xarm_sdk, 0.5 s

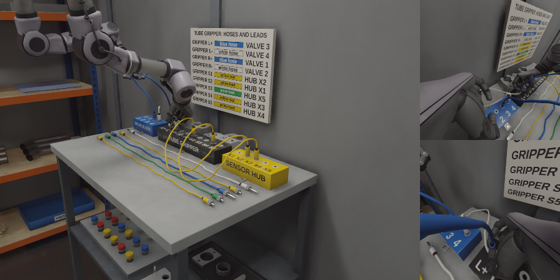R 435 -64 951, -30 50 -81, 93 34 -13, 0, tips 11 38 107, 22 56 110, 5 45 64, -12 43 56, -28 40 50. L 416 162 1088, -33 -53 -78, -92 36 14, 14, tips 16 -26 108, 23 -67 110, 5 -44 75, -11 -40 66, -27 -38 60. Base. Camera -273 -1145 1309, 61 72 -32, 76 -65 1
right.set_servo_cartesian([435.5, -64.3, 950.9, -170.6, -34.7, 104.8])
right.set_gripper_position(0)
right.move_thumb(11.2, 37.7, 107.1)
right.move_index(21.7, 56.4, 110.0)
right.move_middle(5.0, 45.4, 64.5)
right.move_ring(-11.8, 43.4, 56.1)
right.move_little(-27.8, 40.5, 50.4)
left.set_servo_cartesian([415.9, 162.3, 1087.6, 169.7, -37.7, -105.3])
left.set_gripper_position(123)
left.move_thumb(15.8, -26.2, 108.3)
left.move_index(22.7, -66.6, 109.5)
left.move_middle(5.0, -43.6, 74.5)
left.move_ring(-11.3, -39.7, 65.8)
left.move_little(-27.0, -37.5, 59.7)
base.move(0.0, 0.0, 0.0)

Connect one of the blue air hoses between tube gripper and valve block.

right.set_servo_cartesian([440.7, -66.1, 958.1, -171.3, -34.4, 105.2])
right.move_thumb(20.8, 66.1, 88.3)
right.move_index(19.7, 28.5, 87.0)
right.move_middle(5.0, 44.7, 63.3)
right.move_ring(-11.6, 42.9, 56.0)
right.move_little(-27.5, 40.2, 50.7)
left.set_servo_cartesian([416.8, 161.6, 1087.7, 169.8, -37.7, -105.3])
left.move_thumb(16.6, -25.4, 108.4)
left.move_index(23.0, -66.4, 109.5)
left.move_middle(5.0, -43.6, 73.7)
left.move_ring(-11.7, -40.1, 65.5)
left.move_little(-27.3, -37.4, 59.8)
